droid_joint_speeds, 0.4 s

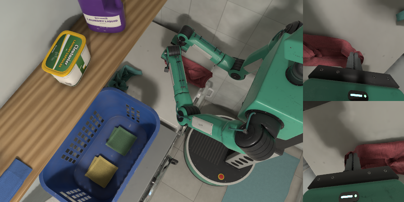R joints 16 -1 1 92 -2 -99 -89, 597 -252 66, 16 -1 -99, -99 2 -17, 2. L joints 39 -8 -54 65 25 -81 -39, 602 -149 67, 17 -18 -97, 98 0 17, 2. Torso joints 842. Base. Camera 293 577 1403, 19 -31 -93, -87 -49 -2

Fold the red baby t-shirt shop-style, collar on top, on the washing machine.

[-0.04, 0.00, 0.01, 0.07, 0.01, 0.01, 0.00, 0.95, -0.02, 0.02, -0.01, 0.08, -0.02, -0.02, 0.03, 0.96, 0.000, 0.000, 0.000, 0.000]
